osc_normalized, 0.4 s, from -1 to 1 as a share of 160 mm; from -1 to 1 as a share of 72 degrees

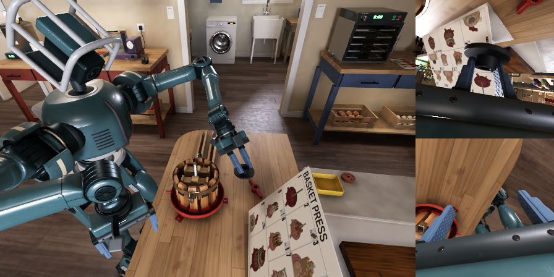R 385 -272 1003, 1 1 -100, -57 -82 -1, 106. L 577 92 972, 63 -39 -67, 54 84 1, 31. Base. Camera 665 -440 1504, -31 73 -61, 93 38 -2

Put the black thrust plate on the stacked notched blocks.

[0.000, 0.000, 0.000, 0.000, 0.000, 0.000, -0.92, -0.595, -0.213, 0.346, -0.005, 0.003, -0.414, 0.63, 0.000, 0.000, 0.000]
